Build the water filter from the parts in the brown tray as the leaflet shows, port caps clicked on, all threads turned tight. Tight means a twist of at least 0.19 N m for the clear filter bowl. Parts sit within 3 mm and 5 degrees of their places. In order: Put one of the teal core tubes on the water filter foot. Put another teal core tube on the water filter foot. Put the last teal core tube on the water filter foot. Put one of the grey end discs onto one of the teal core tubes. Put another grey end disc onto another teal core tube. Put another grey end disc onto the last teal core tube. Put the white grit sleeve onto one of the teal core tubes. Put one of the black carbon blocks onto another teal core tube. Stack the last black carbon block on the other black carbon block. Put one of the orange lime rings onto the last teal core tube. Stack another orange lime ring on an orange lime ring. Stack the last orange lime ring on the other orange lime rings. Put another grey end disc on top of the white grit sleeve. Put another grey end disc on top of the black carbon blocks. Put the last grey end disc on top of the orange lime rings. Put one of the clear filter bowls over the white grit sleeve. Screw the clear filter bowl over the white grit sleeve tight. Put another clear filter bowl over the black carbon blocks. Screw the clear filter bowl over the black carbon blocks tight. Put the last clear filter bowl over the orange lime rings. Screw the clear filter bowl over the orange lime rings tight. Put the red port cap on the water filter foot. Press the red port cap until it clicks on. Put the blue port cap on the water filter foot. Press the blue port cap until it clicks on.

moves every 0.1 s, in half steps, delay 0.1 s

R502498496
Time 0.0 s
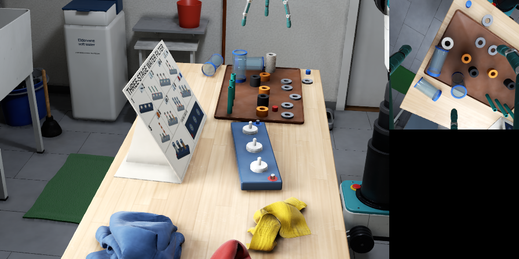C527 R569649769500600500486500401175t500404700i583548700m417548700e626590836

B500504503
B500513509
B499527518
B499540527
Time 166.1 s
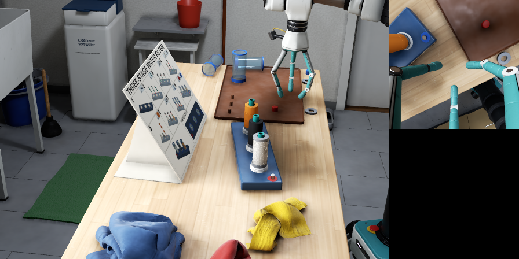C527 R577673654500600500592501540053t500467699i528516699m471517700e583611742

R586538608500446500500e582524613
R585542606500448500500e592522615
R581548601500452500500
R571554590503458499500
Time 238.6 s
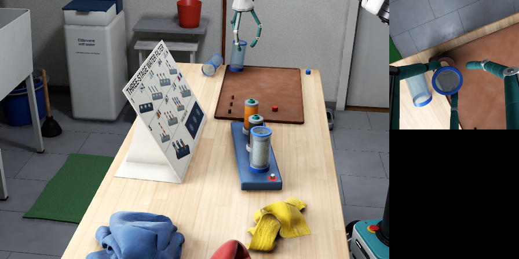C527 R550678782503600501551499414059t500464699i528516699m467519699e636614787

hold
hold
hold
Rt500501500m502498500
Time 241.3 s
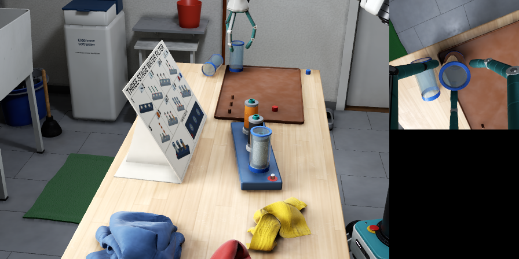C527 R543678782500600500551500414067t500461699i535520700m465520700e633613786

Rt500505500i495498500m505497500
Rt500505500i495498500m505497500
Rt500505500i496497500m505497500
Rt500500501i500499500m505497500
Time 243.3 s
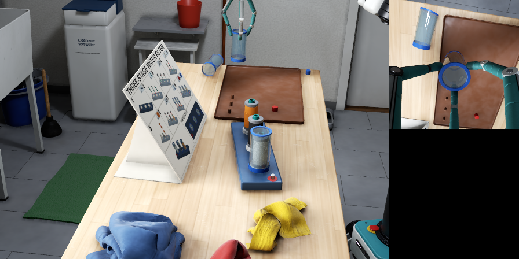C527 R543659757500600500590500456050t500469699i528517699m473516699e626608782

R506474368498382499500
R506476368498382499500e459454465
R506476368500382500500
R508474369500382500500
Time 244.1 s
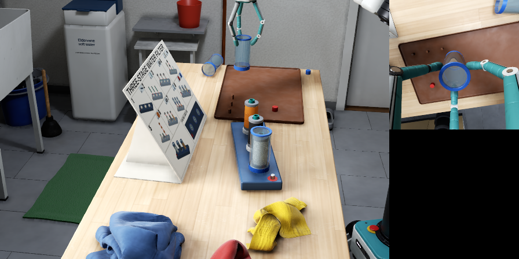C527 R543652717500600501570499572050t500469699i528517699m473516699e611598771

R506474368498382499500e443476438
R506474368498382499500e442474431
R506476368498382499500e441478427
R506476368500382500500e444482426
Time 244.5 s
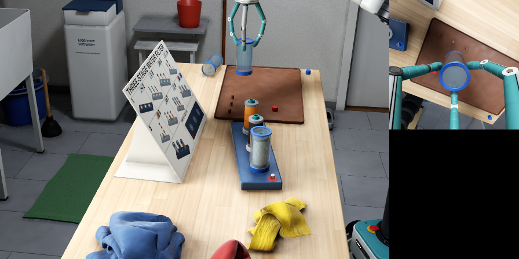C527 R543649697501600500514500599050t500469699i528517699m473516699e601594761

R508476369497382501500e447480420
R508476369499382502500
R506474368498382499500
R506474368500382500500
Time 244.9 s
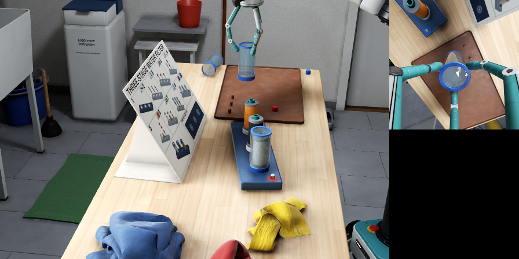C527 R543646679501600500460500592050t500469699i528517699m473516699e592590749

R506476368498382499500
R508476369497382501500
R508476369497380501500e461492394
R506474368499380502500e467488390
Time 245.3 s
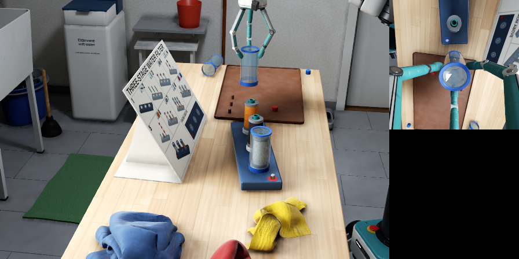C527 R543642657501600500410501544050t500469699i528517699m473516699e583588733

R506476368500382500500
R507476366500382500500
R508478369500388500500
R508478369499398502500
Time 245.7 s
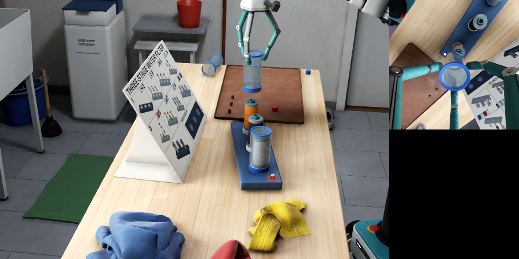C527 R543639640501600500400501491050t500469699i528517699m473516699e578586715

R508482369499414502500
R507490371499430502500
R506510388499452502500
R505528414499470502500
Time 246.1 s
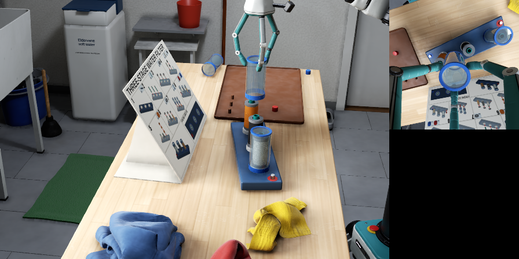C527 R543636617500600501421501438050t500469699i528517699m473516699e576585696

R505536447499484502500
R504534473
R503522488
hold
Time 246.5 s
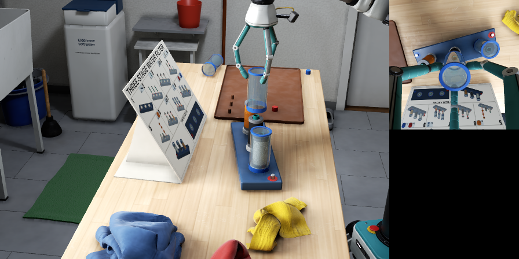C527 R543641606500600500431500428050t500469699i528517699m473516699e576588687

hold
hold
Ri483489496m517488495
hold
hold
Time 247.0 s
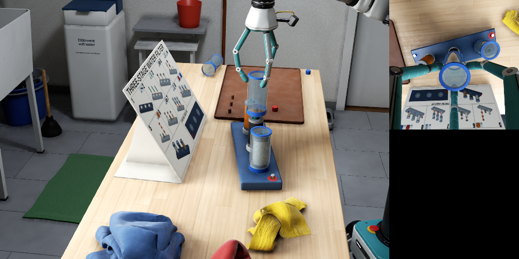C527 R543643606500600500431500428050t500469699i528517699m473516699e575589687

hold
R504498500
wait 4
R503504499501500498500
R501510498
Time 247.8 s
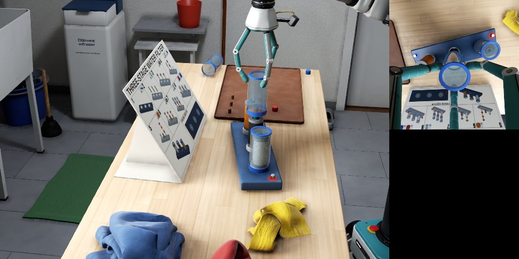C527 R543643606500600500431500428050t500469699i528517699m473516699e575589687

R501516498
R501516498
R503516499
R503516499
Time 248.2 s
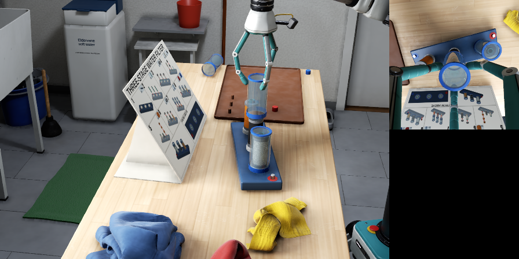C527 R543645606500600500431501428050t500469699i528517699m473516699e575590687

R503518499
R503522499
R503528499
R503534499
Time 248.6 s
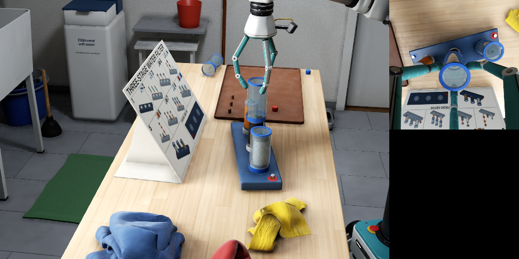C527 R543648606500600500431501428050t500469699i528517699m473516699e575592687

R503546499e494522508
R503556499e494522508
R504562500e492528507
R503562499
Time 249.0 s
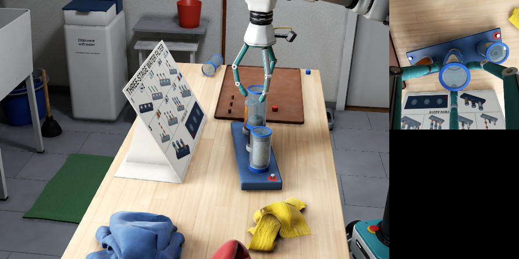C527 R543655606500600501431501428050t500469699i528517699m473516699e574594688

R503556499
R503548499
R503538497
R503528497
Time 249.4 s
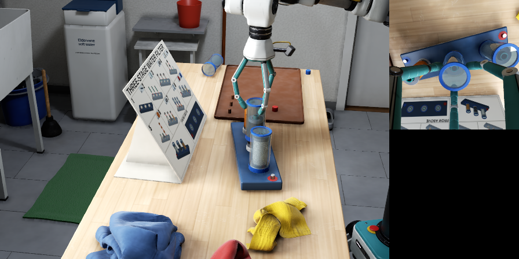C527 R543664606501600501431501428050t500469699i528517699m473516699e573599689

R503520497
R503516499
R503514499
R503512499
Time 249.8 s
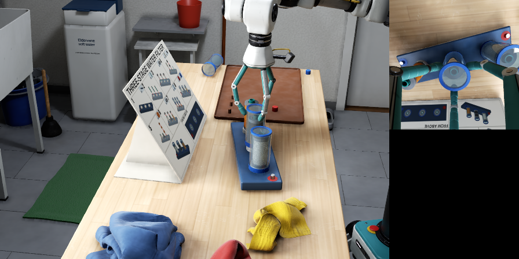C527 R543668606501600500431501428050t500469699i528517699m473516699e572601690

hold
hold
hold
R503502499500544500500
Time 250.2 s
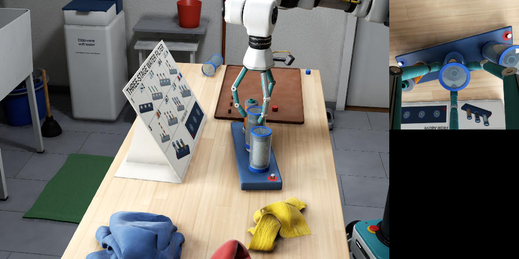C527 R543670606500600500431500428050t500469699i528516699m473515699e572602690

R503502499500590500500
R503502499500628500500
R504502500500646500500
R504502500500652500500
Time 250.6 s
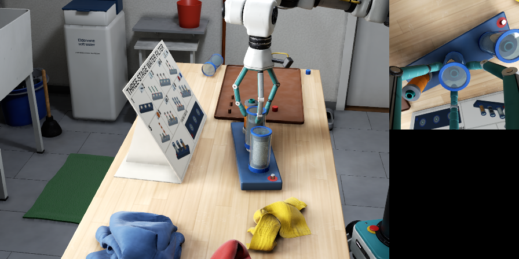C527 R543670606500600500411500455050t500469699i528516699m473515699e572601690

R504502500500654500500e502486501
R504502500500654500500
R504502500500656500500
R504502500500656500500
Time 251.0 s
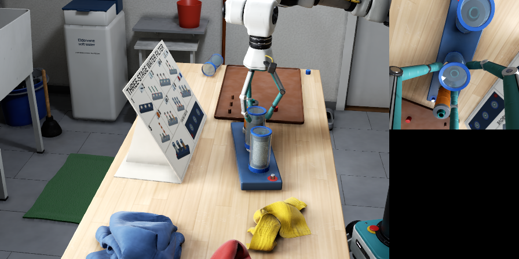C527 R543670606500600500402500522050t500469699i528516699m473516699e572599691

R505502498500656500500
R505502498501656498500
R505502498500654500500
R503502497500654500500
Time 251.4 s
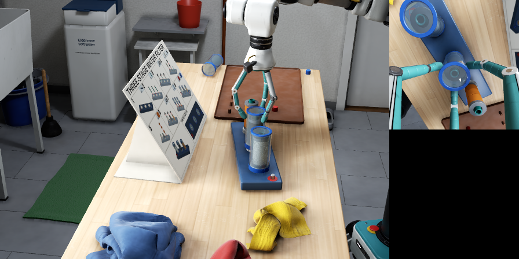C527 R543670606500600499458500591050t500469699i528516699m474516699e573597691

R503502497500654500500
R503502497500656500500e504484495
R503502497500656500500
R503502497500656500500i482491495m516488495
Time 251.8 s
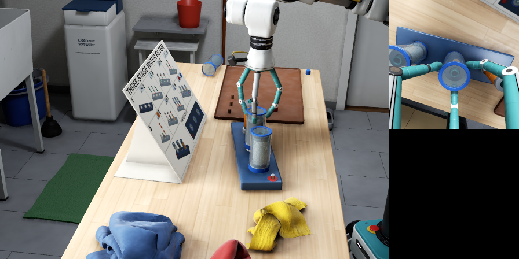C527 R543670606499600500536501593050t500468699i528516699m474516699e573596690

R503502497500656500500
R503502497500656500500
R503500497500656500500
R503502497500654500500
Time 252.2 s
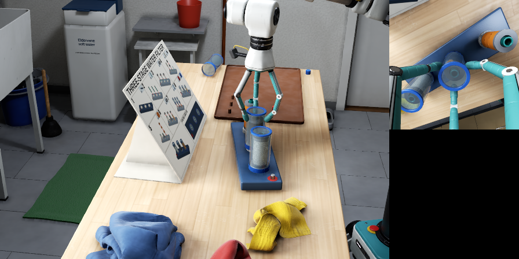C527 R543670606499600500593501537050t500468699i528516699m474515699e574593689

R503502499500654500500
R501502498500654500500e508480493
R501502498500656500500
R501500498500656500500
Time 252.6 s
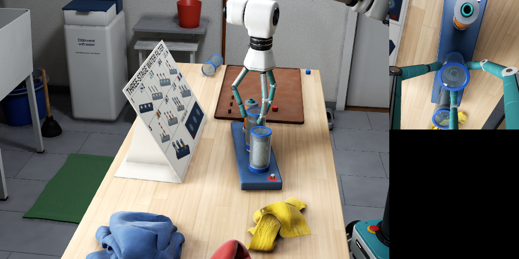C527 R543670606500600500591501459050t500468699i527516699m473515699e575590689

R503500499500656500500
R503502499500656500500
R503502499500648500500
R503500499500610500500
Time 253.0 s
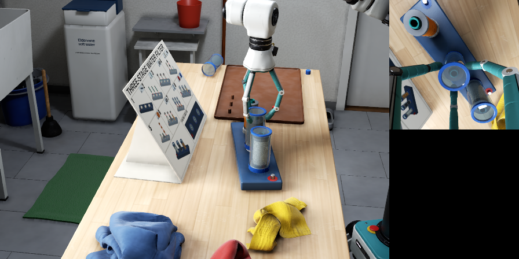C527 R543670606500600500532500405050t500468699i527516699m473515699e576587688

hold
R503500499
hold
R503500499500504500500
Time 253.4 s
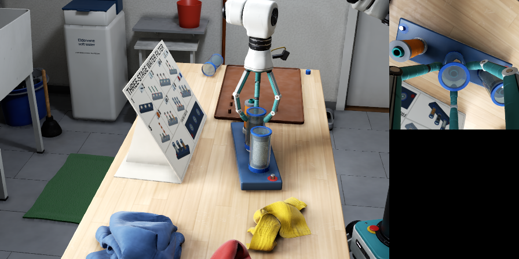C527 R543670606500600500486500401050t500468699i527516699m473515699e577585687

hold
hold
Rt500511498i488493497m512492497
R503498499500496500500t500504499i496498499m504497499
R503498499500494500500t500499500i501500500m499500500
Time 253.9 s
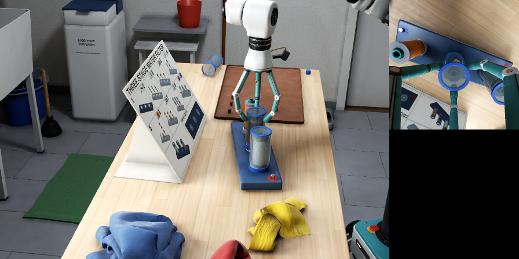C527 R543670606500600500484500401050t500468699i527516699m473515699e577585687

R503498499500486500500t500499500i501500500m499500500
R503494497500452500500t500498500i501501500m499501500
R505490498500414500500t500498500i502501500m498501500
R505490498500378500500t500496500i504502500m497502500
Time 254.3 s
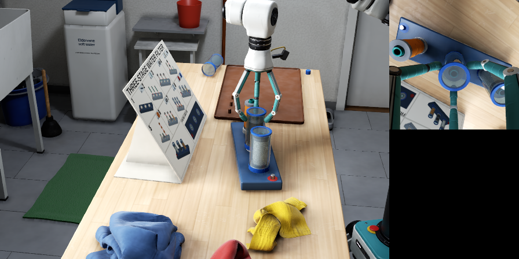C527 R543670606500600500492500400054t500466699i529517699m471515699e577585688

R504492500502358501500t500497500m496503500
R504496500502350501500
R503498499500346500500e493518506
R503498499500344500500
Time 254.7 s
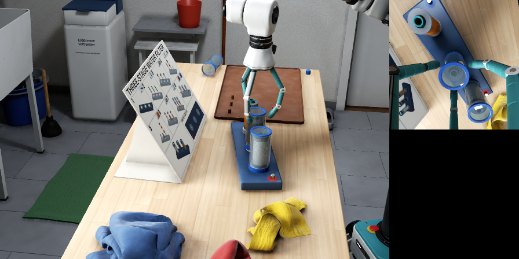C527 R543669606500600500556500417063t500462699i533519699m467518699e576588688

R503498499500344500500
R503496499500342500500
R503498499500342500500
R503498499500342500500
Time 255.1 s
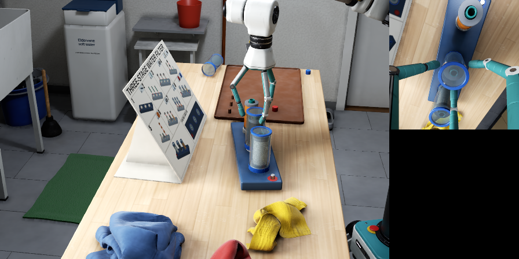C527 R543669606500600500599500485063t500462699i533519699m467519699e575590689

R503500499500344500500
R503498499499344502500
R503498497500344500500
R503498497500344500500e497518503
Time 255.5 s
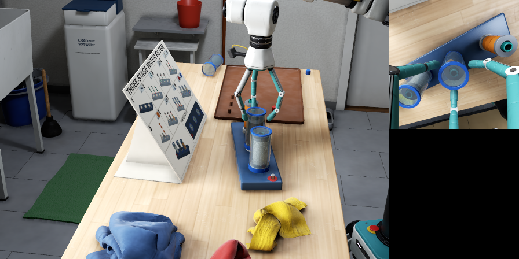C527 R543669606500600500584500555063t500462699i533519699m467519699e574594690

R503498497500344500500
R503498499500342500500
R503498499500342500500
R501498498500342500500
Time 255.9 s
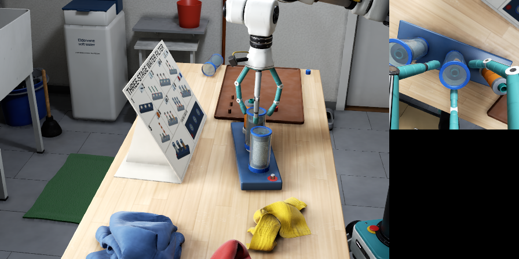C527 R543669606500600500506500600063t500462699i533519699m467519699e573596690

R501498498500344500500
R503498499500344500500e498510499
R503498499500352500500
R503498499500390500500
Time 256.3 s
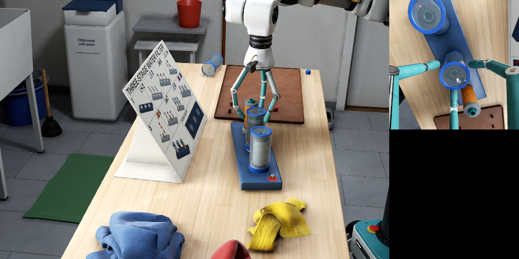C527 R543669606500600500431500572063t500462699i533519699m467519699e573599690

R503498499500434500500
hold
hold
hold
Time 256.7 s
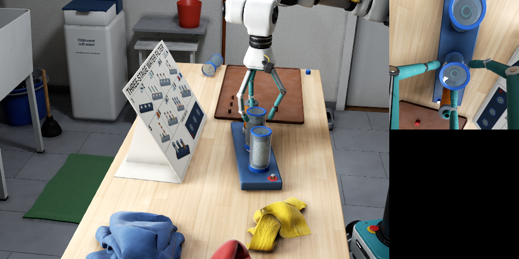C527 R543669606500600500406500534063t500462699i533519699m467519699e573599690

hold
Rt500502500i498499500m502499500
Rt500504500i496498500m504498500
hold
Rt500504500i496498500m504498500
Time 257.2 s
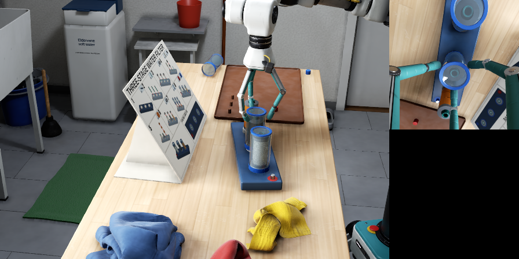C527 R543669606501600500405501531059t500464699i531518699m469518699e573599690

Rt500504500i496498500m504498500
Rt500504500i501500500m504498500
Rt500501500i498498500m502499500
Rt500506499i490494498m509495498
Rt500511498i483490496m515491496
Rt500513497i481490495m518490495
R503498497500506500500i482490495
R503498497500546500500
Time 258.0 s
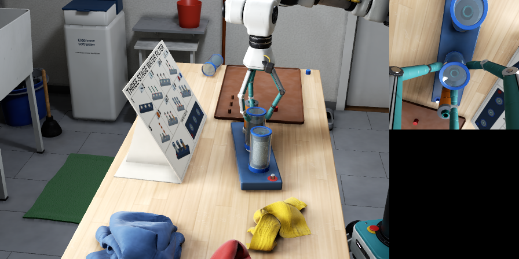C527 R543669606501600500405501531050t500469699i528516699m473515699e573599690

R503498497500590500500
R503498499500628500500
R503498499500646500500
R503498499500654500500
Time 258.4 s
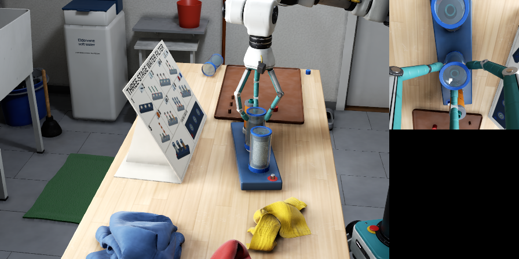C527 R543670606501600500422501562050t500470699i528516699m473516699e573599690

R503498499500656500500
R503498499502656501500e504486500
R503498499502656501500i481492495m516490495
R503498499500656500500
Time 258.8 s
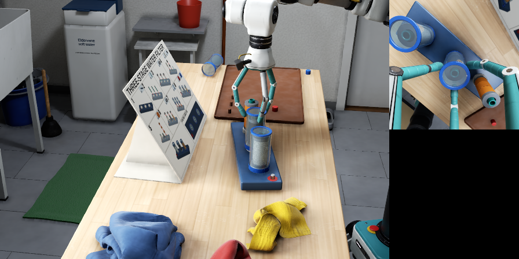C527 R543670606500600499491501600050t500469699i529516699m473516699e573597691

R503498499500658500500
R503498499500658500500
R504498500500658500500e504480495
R504498500502658501500
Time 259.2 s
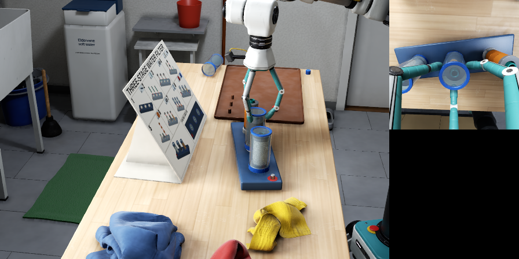C527 R543670606500600499567500574050t500469699i528516699m473515699e574595690

R504498500502656501500
R504498500500656500500
R503498499500656500500
R504498500500658500500
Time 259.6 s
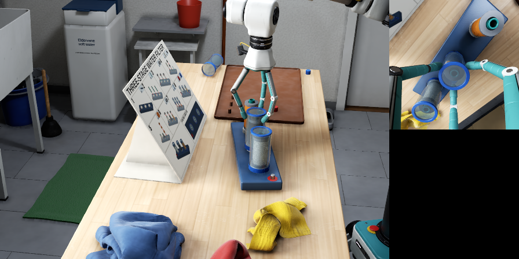C527 R543670606499600500600501501050t500469699i528516699m473514699e574591690

R504498500500658500500
R505498498500658500500i484491496m518492495
R503498499500658500500
R503498497500658500500e509478491
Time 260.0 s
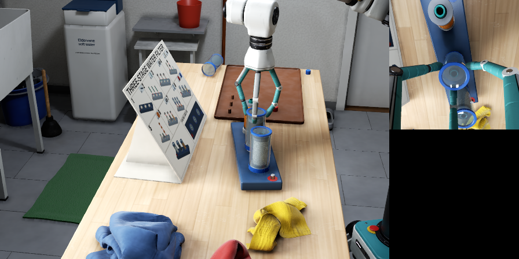C527 R543670606499600500568501427050t500469699i527516699m472515699e575589689

R503498499500650500500
R505498498500610500500
R505498498500566500500
hold
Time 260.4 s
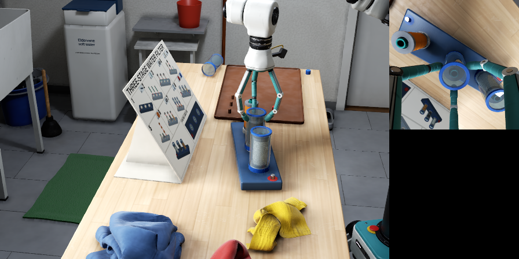C527 R543670606500600500504500400050t500469699i528516699m473515699e577585688

hold
hold
hold
R503498497500498500500t500509498i487494497m514493497
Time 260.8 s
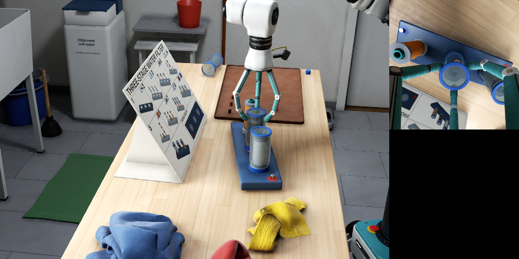C527 R543670606500600500484500401050t500469699i528516699m473515699e577584688

R503498497500496500500t500503499i496498499m505498499
R503498497500494500500t500499500i501500500m499500500
R503498497500486500500t500499500i501500500m499501500
R503498497500452500500t500498500i502501500m499501500
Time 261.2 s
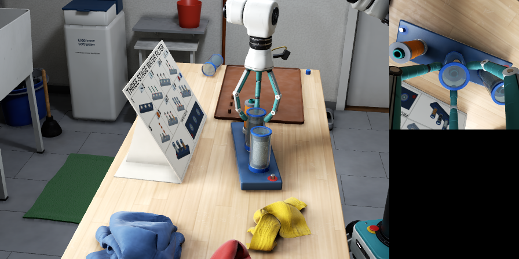C527 R543670606500600500485500401052t500468699i528517699m471515699e577584688

R503498499500412500500t500498500i502501500m499502500
R503498499500376500500t500496500i504502500m497503500
R502498501500356500500t500495500
R501498498500346500500t500497500
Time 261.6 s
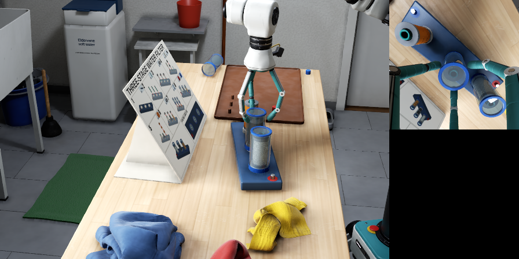C527 R543670606500600500530500405060t500464699i532518699m468518699e576586688

R501498498500344500500
R501498498500342500500
R503498499500342500500e493520501
R503498499500342500500
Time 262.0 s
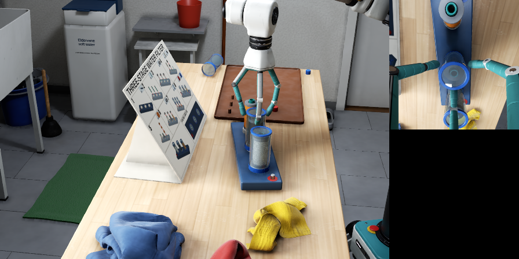C527 R543670606500600500590500457063t500462699i533519699m467519699e575590689

R503498499500342500500
R503498499500342500500
R503498499500342500500
R503498499500342500500
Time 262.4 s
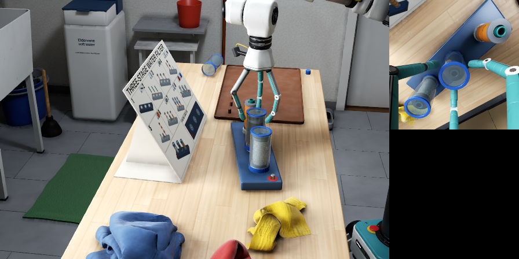C527 R543670606500600500593500538063t500462699i533519699m467519699e574593689

R503498497500342500500
R503498497499342502500e497514503
R503498499499342502500
R503498499500342500500
